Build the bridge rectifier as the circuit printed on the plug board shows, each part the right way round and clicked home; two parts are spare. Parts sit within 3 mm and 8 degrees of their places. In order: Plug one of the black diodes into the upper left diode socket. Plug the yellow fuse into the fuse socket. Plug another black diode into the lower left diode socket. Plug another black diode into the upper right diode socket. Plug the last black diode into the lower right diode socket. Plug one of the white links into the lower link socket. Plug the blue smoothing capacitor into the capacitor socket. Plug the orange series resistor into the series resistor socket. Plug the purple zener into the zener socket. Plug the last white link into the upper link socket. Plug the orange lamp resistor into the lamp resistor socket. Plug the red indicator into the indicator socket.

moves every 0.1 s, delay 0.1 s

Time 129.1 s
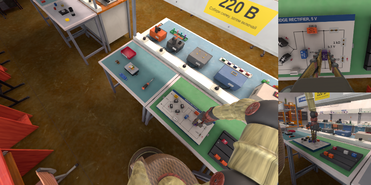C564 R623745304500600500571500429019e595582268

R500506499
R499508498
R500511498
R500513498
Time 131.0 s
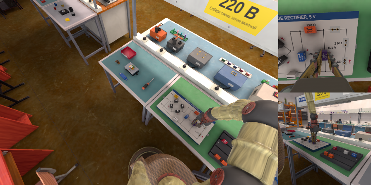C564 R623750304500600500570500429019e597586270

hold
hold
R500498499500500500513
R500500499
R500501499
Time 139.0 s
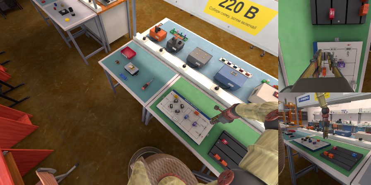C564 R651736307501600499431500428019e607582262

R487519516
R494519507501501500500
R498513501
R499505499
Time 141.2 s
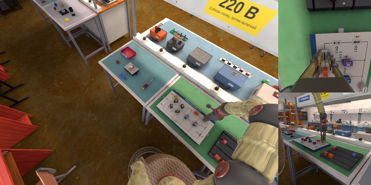C564 R647749313500600500429500429019e607592270

R499515496
R499516496
hold
hold
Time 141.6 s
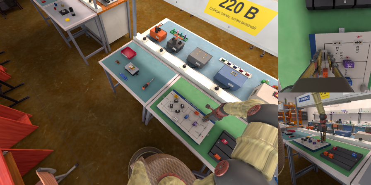C563 R648751314500600500429500429019e609594271

R499506497
R500500498
R500497498
R500496498
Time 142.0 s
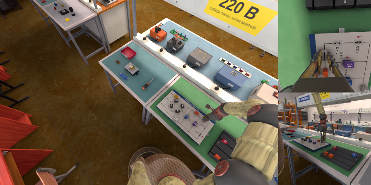C564 R647750314500600500429500429019e608594271

hold
hold
R500498498500500500513
R500500498
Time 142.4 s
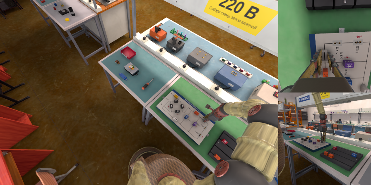C564 R646750312500600500429500429019e607593270

R500501498
hold
hold
hold
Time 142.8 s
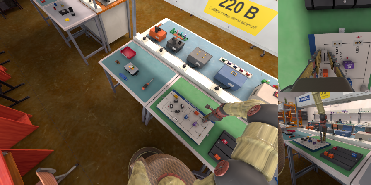C564 R646751312500600500429500429032e607594270

hold
hold
R500492499
R500485499
R500474497
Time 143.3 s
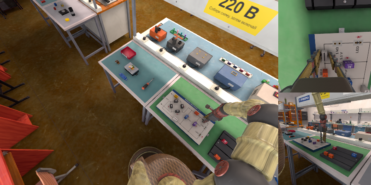C564 R646750312500600500429500429032e607593270

R500469492500501500508
R502470482
R502479470500501500500
R503489459500501500500
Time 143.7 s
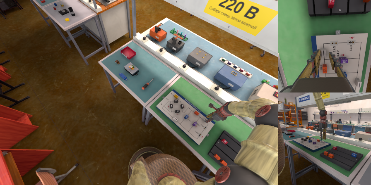C564 R647739309500600500429500430032e605584265

R504495452500502500500
R503498448
R504498448500501500500
R504498448499501500500
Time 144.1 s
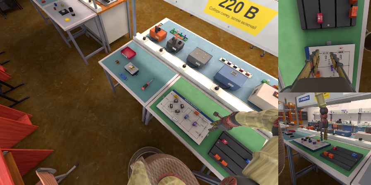C564 R648737291500600501427501431040e607578256

R504498448499502500500
R504499449
R503499448
R504499449500501500500
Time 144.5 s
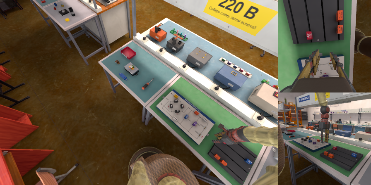C564 R650737270500600500426500433040e611574244

R503502450
R503506455499502500500
R503509462
R502511474499501500500
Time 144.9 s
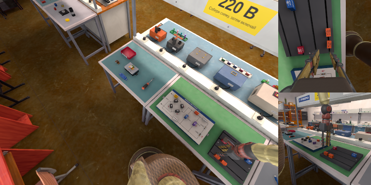C563 R653738251500600501425501434040e615573233

R500511485
R499507494
R499503499
hold
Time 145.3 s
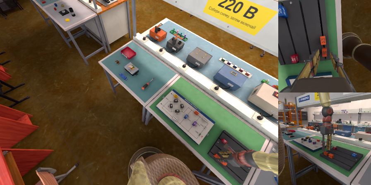C563 R653743243500600500424500435040e618577229

R499499500
R500499499500501500500
hold
R499499500
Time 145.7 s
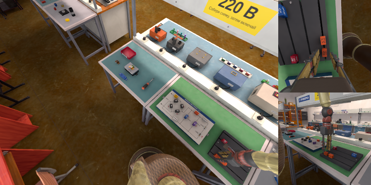C563 R653744243500600500424500435040e618577229

R499503500
R499509500
R500515499
R500516500500500500460
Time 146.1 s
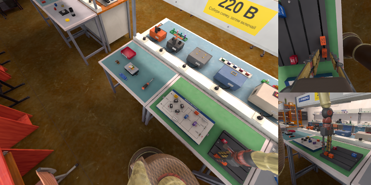C563 R653746243500600500424500435040e619579230

R499513499
R499507500
hold
hold
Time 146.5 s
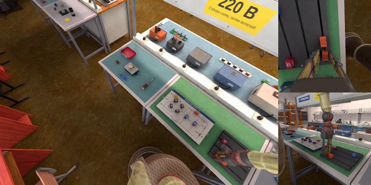C563 R653752243500600500424500435035e622584231

R499498499
hold
hold
hold
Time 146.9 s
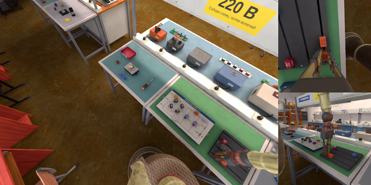C563 R654752243500600500424500435019e622584231

hold
hold
R498499501
hold
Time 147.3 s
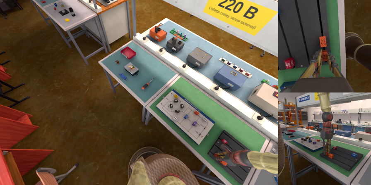C563 R653752243500600500424500435019e622584231

hold
hold
R499493500
R499486500
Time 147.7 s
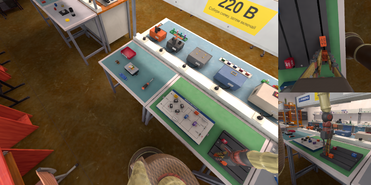C563 R653752243500600500424500435019e622584231

R499475500500499499500
R499466500500498500500
R499465503500494500500
R499472508500489501500
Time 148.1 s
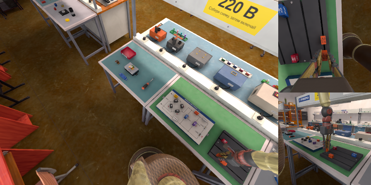C563 R653741243500600500425500434019e617576230

R498483515500484501500
R497490521500481500500
R496496524500480500500
R496498525501479500500
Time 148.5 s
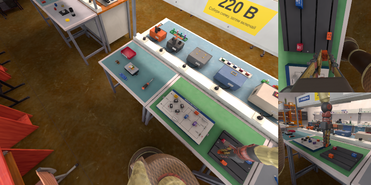C563 R652735250500600500443500418019e613571232

R495499525501479500500
R495498525501480500500
R495498526501480500500
R496498526501480500500
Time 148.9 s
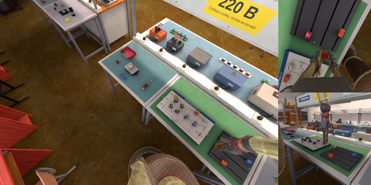C563 R650735261500600500469500405019e611571238

R496499525500480500500
R496499525500480500500
R496499525501480500500
R496498525501480500500
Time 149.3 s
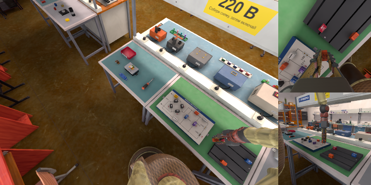C564 R649735272500600499498499400019e609573245

R496498524501480501500
R496498525500480501500
R497498525501480500500
R496499525501480500500
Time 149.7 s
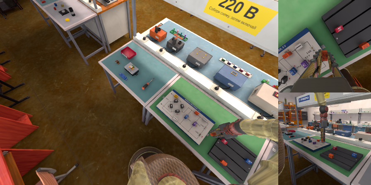C564 R647735283500600499527500404019e607574250

R495501524501480500500
R496503523501480500500
R497509520501480500500
R498515515501481500500
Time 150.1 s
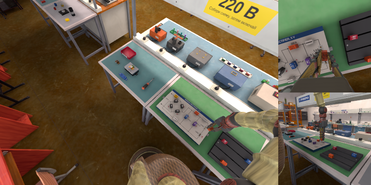C564 R646736293500600500554500416019e605577256

R498520508500485500500
R499518503500489500500
R499512500501494500500
R499505499
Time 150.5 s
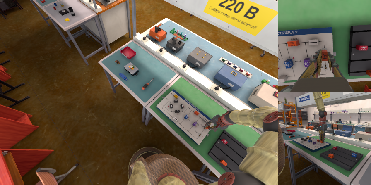C564 R645744297499600499570500429019e607584261

R499501498
hold
R500499498500499500500
hold
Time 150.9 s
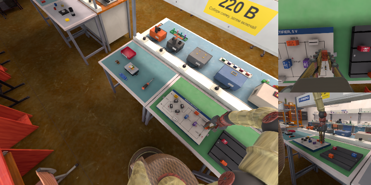C564 R645745297500600500570500429019e607585261

R500498499
hold
hold
R500498498
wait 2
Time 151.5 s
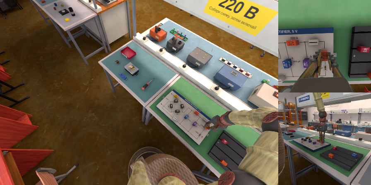C564 R645745297500600500571500429019e607585261

hold
R500500499500501500500
R500502499
R499505499
R499506498
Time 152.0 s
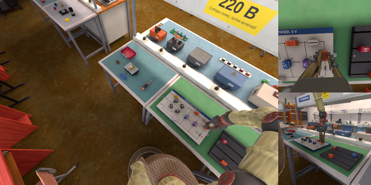C564 R645746297499600500570500429019e608586261

R500508498
R500509498
R499512498
R499513498
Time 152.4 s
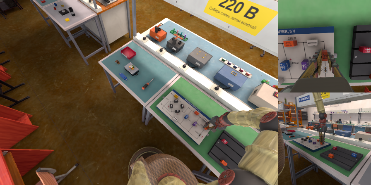C564 R645749297499600500570500429019e609588263

R499515498
R499517497
hold
R498514497
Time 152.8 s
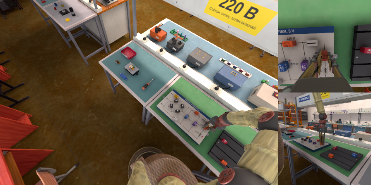C563 R646750298500600500570500429019e611590264

hold
hold
R499506498
R499500498
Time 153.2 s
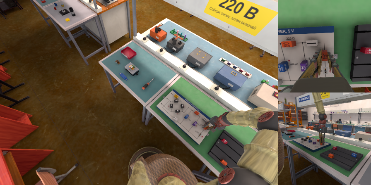C563 R646751298500600500570500429019e611590264

R500497499
R500496499
hold
hold
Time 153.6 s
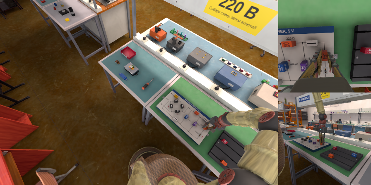C564 R645750297500600500570500429019e609589263

R500498499500500500513
R500500499
hold
hold
hold
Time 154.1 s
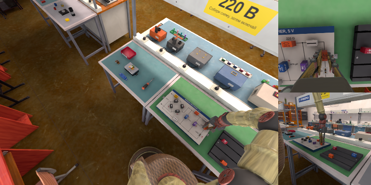C564 R645750297500600500570500429021e609589263

hold
hold
hold
hold
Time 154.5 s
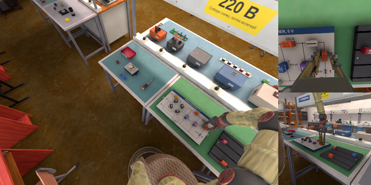C564 R645751297500600500570500429032e609589263

hold
R500500498
hold
hold
